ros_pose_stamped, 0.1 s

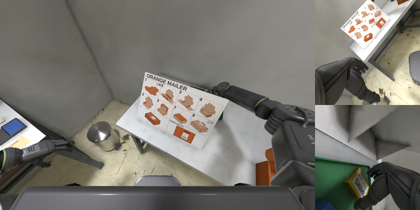R 605 -260 885, 48 12 -87, -24 97 0, 72, tips 12 -3 104, 18 82 105, 3 82 105, -10 82 102, -23 82 89. L 226 396 988, 0 0 -100, -74 67 0, 66, tips 12 0 105, 18 -79 105, 3 -78 105, -11 -79 102, -23 -80 90. Base. Head 0 52. Camera 127 0 1449, 62 0 -78, 0 -100 0
right_pose: {position: {x: 0.6045, y: -0.2599, z: 0.8849}, orientation: {x: -0.117, y: 0.959, z: 0.032, w: 0.256}}
right_gripper: {position: 0.0723}
right_thumb: {thumb_x: 0.0124, thumb_y: -0.0031, thumb_z: 0.1042}
right_index: {index_x: 0.0177, index_y: 0.0818, index_z: 0.1051}
right_middle: {middle_x: 0.0029, middle_y: 0.0819, middle_z: 0.1055}
right_ring: {ring_x: -0.0103, ring_y: 0.0820, ring_z: 0.1023}
right_little: {little_x: -0.0230, little_y: 0.0819, little_z: 0.0888}
left_pose: {position: {x: 0.2265, y: 0.3963, z: 0.9877}, orientation: {x: 0.405, y: -0.914, z: 0.000, w: 0.000}}
left_gripper: {position: 0.0659}
left_thumb: {thumb_x: 0.0122, thumb_y: -0.0002, thumb_z: 0.1047}
left_index: {index_x: 0.0176, index_y: -0.0789, index_z: 0.1053}
left_middle: {middle_x: 0.0032, middle_y: -0.0785, middle_z: 0.1049}
left_ring: {ring_x: -0.0107, ring_y: -0.0788, ring_z: 0.1022}
left_little: {little_x: -0.0231, little_y: -0.0798, little_z: 0.0899}
base: {forward: 0.0000, left: 0.0000, turn_left: 0.000}
head: {pan: -0.001, tilt: 0.900}

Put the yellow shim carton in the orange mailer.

right_pose: {position: {x: 0.6044, y: -0.2610, z: 0.8649}, orientation: {x: -0.117, y: 0.959, z: 0.031, w: 0.256}}
right_gripper: {position: 0.0720}
right_index: {index_x: 0.0176, index_y: 0.0811, index_z: 0.1051}
right_middle: {middle_x: 0.0030, middle_y: 0.0821, middle_z: 0.1054}
right_ring: {ring_x: -0.0103, ring_y: 0.0821, ring_z: 0.1023}
right_little: {little_x: -0.0229, little_y: 0.0820, little_z: 0.0887}
left_thumb: {thumb_x: 0.0122, thumb_y: -0.0003, thumb_z: 0.1047}
left_index: {index_x: 0.0176, index_y: -0.0791, index_z: 0.1054}
left_ring: {ring_x: -0.0107, ring_y: -0.0790, ring_z: 0.1022}
left_little: {little_x: -0.0230, little_y: -0.0799, little_z: 0.0901}
base: {forward: -0.0002, left: -0.0002, turn_left: 0.000}
